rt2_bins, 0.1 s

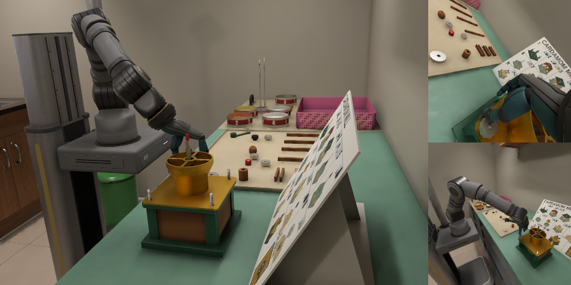R 430 -314 919, 0 1 -100, 94 33 0, 24, tips 19 14 105, 13 64 105, 5 36 62. Base. Camera 707 -1046 1203, -28 92 -29, 96 27 -6

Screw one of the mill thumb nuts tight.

0 127 123 127 128 128 128 189 126 129 128 128 128 128 128 128 128 128 128 128
